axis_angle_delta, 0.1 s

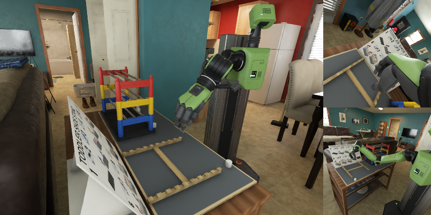R 525 -549 193, -20 -17 -97, 57 -82 2, 26, tips 15 26 124, 24 68 126, 6 67 125, -10 40 66. Base. Camera 1027 -725 441, -92 17 -34, 17 99 3

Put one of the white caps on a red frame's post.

position: 1.3 4.6 -3.1; rotation: 0.41 -0.72 0.57 3.5; gripper: 2.6; thumb: 0.0 -0.1 0.0; index: 0.0 0.0 0.0; middle: 0.0 0.0 0.0; ring: 0.0 0.0 0.0
base: 0.0 0.0 0.0
